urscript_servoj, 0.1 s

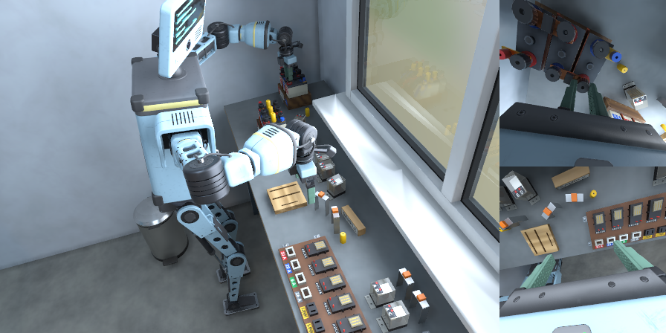R joints 1 109 8 119 106 -81 30, 332 -436 250, 0 1 -100, 0 -100 -1, 110. L joints 107 50 -107 74 -82 81 -148, 536 403 168, 0 0 -100, 17 -99 0, 22. Torso joints 512. Base. Camera 96 -1275 1113, 7 76 -65, 96 -22 -15
servoj([0.0131, 1.8946, 0.1416, 2.0733, 1.8584, -1.4058, 0.5246]) # right
rq_move(0) # right
servoj([1.8722, 0.8752, -1.8745, 1.2860, -1.4263, 1.4148, -2.5866]) # left
rq_move(204) # left
set_torso([0.512])
set_base([0.000, 0.000, 0.0000])

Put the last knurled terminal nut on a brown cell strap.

servoj([0.0139, 1.8946, 0.1416, 2.0738, 1.8585, -1.4062, 0.5251]) # right
servoj([1.8562, 0.8774, -1.8526, 1.2871, -1.4391, 1.4200, -2.8892]) # left
rq_move(169) # left
